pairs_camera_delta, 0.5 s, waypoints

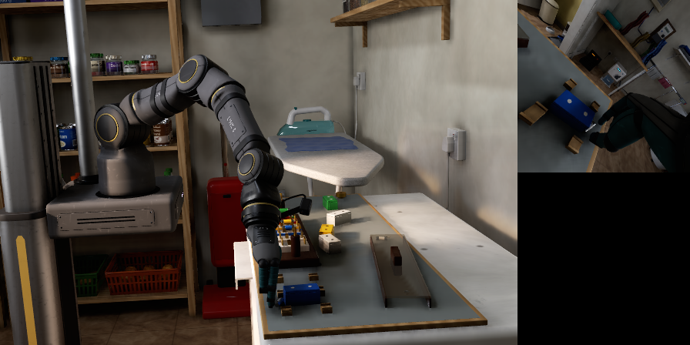R 19 199 972, 4 98 18, -4 18 -98, 8, tips 13 24 104, 13 54 105, 5 36 60. Base. Camera 399, -4 -98 -18

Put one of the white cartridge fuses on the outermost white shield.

position x=+21 y=-42 z=-4 rotation rx=-0.2 ry=-4.8 rz=-0.9 grip=+16 thumb thumb_x=+0 thumb_y=-10 thumb_z=+0 index index_x=-1 index_y=+11 index_z=+0 middle middle_x=+0 middle_y=+1 middle_z=+3 | base forward=+0 left=+0 turn_left=+0.0
